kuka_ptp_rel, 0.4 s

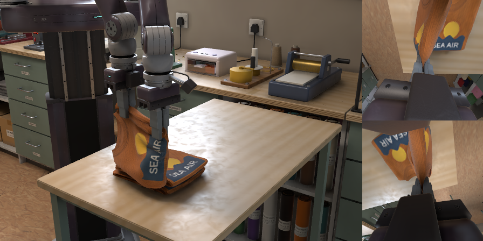R joints -37 55 28 66 1 31 9, 435 91 193, 0 1 -100, 45 -89 -1, 9. L joints -5 73 4 67 0 36 -148, 562 148 177, 0 0 -100, -45 89 0, 8. Torso joints 949. Base. Camera 1530 -81 578, -90 26 -35, 28 96 -1

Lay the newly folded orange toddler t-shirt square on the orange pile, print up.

R: PTP_REL {A1 -2.31, A2 1.01, A3 -0.12, A4 -0.66, A5 -0.33, A6 0.08, A7 0.83}
R: GRIP(5.1)
L: PTP_REL {A1 1.85, A2 -2.58, A3 1.74, A4 3.85, A5 -0.54, A6 -2.80, A7 0.38}
L: GRIP(4.5)
